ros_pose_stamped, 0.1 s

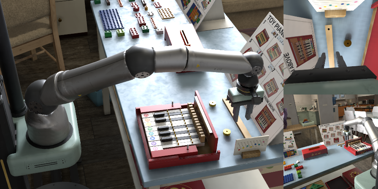R 700 -136 42, 0 0 -100, -100 -1 0, 35. Base. Camera 122 -1170 1059, 17 76 -63, 98 -22 -1
pose: {position: {x: 0.7002, y: -0.1364, z: 0.0422}, orientation: {x: -0.710, y: 0.704, z: -0.002, w: 0.001}}
gripper: {position: 0.0345}
base: {forward: 0.0000, left: 0.0000, turn_left: 0.000}

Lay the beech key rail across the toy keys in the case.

pose: {position: {x: 0.7000, y: -0.1373, z: 0.0352}, orientation: {x: -0.710, y: 0.704, z: -0.002, w: 0.001}}
base: {forward: 0.0000, left: 0.0001, turn_left: 0.000}
